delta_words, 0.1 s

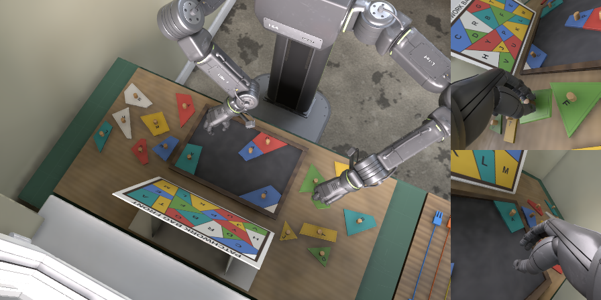R -42 1202 570, 0 100 0, -98 0 -20, 26, tips 13 20 105, 20 59 106, 5 59 106, -8 33 55, -18 33 49. L 281 1197 346, 1 100 -1, 95 -1 30, 6, tips 13 -31 105, 20 -48 105, 5 -52 107, -8 -32 52, -18 -34 45. Base. Camera 1280, -1 92 38, 100 1 0

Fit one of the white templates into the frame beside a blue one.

R left 77 down 1 away 41 ccw 1 open 1t500500500i500500500m500500500r500500499l500500500 L left 27 up 1 away 44 tipaway 1 cw 28 tipleft 1 close 6t500492498i499502499m500505498r500500500l500500500 B500500500
